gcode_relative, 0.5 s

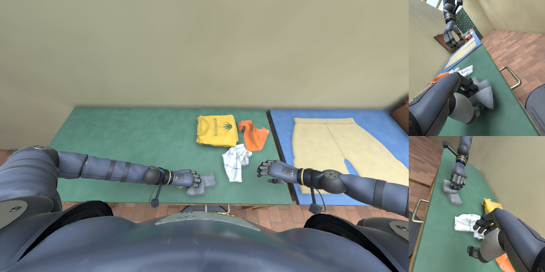R 293 -256 923, 9 19 -98, 43 88 21, 35, tips 15 22 125, 21 71 125, 4 71 125, -13 73 122, -28 74 109. L 263 71 825, 2 -29 -96, -10 95 -29, 18, tips 16 -35 121, 21 -67 124, 4 -70 124, -12 -70 122, -27 -71 109. Base. Head 3 58. Camera 119 4 1529, 53 3 -85, 5 -100 0

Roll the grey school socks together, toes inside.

T1 G91 G1 X0.0 Y0.0 Z0.0 A0.0 B0.0 C0.0 S34.9
T2 G91 G1 X0.1 Y-2.1 Z0.9 A1.1 B0.1 C0.0 S0.0
T2 M100 (thumb) -0.5 -5.6 -0.8
T2 M100 (index) 0.1 5.3 -0.8
T2 M100 (middle) 0.0 6.0 -0.4
T2 M100 (ring) 0.0 5.7 0.0
T2 M100 (little) -0.2 5.2 0.0
